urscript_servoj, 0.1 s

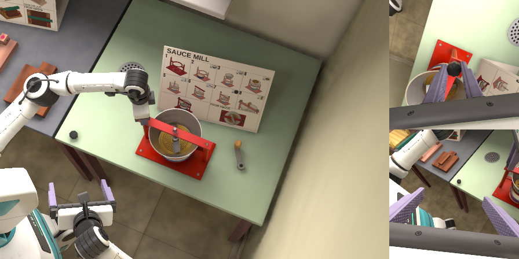R joints 88 22 -25 116 -72 101 41, 306 -5 395, 7 74 -67, 89 -35 -30, 128. L joints 104 18 -85 54 -85 106 -165, 584 163 207, 0 0 -100, 38 93 0, 29. Torso joints 304. Base. Camera 400 -413 1651, 20 29 -94, 86 -51 2
servoj([1.5274, 0.3755, -0.4360, 2.0310, -1.2644, 1.7567, 0.7095]) # right
rq_move(0) # right
servoj([1.8158, 0.3224, -1.4770, 0.9396, -1.4759, 1.8446, -2.8850]) # left
rq_move(197) # left
set_torso([0.304])
set_base([0.000, 0.000, 0.0000])

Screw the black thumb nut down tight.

servoj([1.8310, 0.3234, -1.5108, 0.9394, -1.4478, 1.8292, -2.6601]) # left
rq_move(171) # left
set_base([0.000, 0.000, -0.0001])
